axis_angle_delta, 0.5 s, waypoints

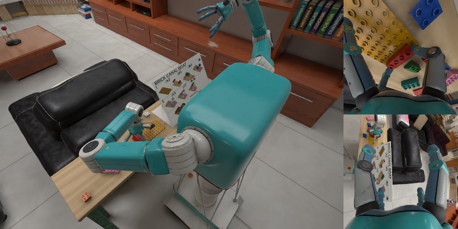R 356 -307 504, 48 69 -54, 82 -58 -1, 126, tips 0 -73 123, 72 0 123, 0 72 123, -72 0 123. L 414 187 24, 1 11 -99, -100 7 0, 57, tips 0 37 123, 97 0 107, 0 -34 122, -97 0 107. Base. Camera -119 489 858, 45 -50 -74, -76 -65 -2

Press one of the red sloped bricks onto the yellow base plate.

right position: -0.1 0.0 0.0; ring: 0.0 0.0 0.0
left position: 0.5 0.1 0.0; gripper: 4.2; thumb: 0.0 -2.8 -1.1; index: 0.0 0.0 0.0; middle: 0.0 3.6 -1.7; ring: -0.1 0.0 -0.1
base: 0.0 0.0 0.0
